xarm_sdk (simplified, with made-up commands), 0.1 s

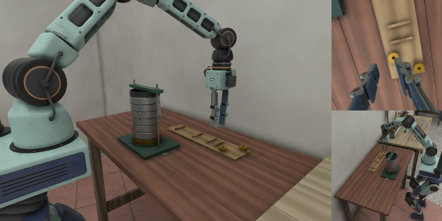R 563 -115 130, 0 0 -100, 100 1 0, 32. Base. Camera -24 -561 373, 59 76 -27, 79 -62 -2
arm.set_servo_cartesian([563.4, -115.1, 130.0, 179.9, -0.1, 90.6])
arm.set_gripper_position(199)
base.move(0.0, 0.0, 0.0)

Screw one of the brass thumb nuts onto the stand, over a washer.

arm.set_servo_cartesian([576.3, -127.4, 96.0, 179.8, 0.3, 97.1])
base.move(0.1, 0.1, 0.0)
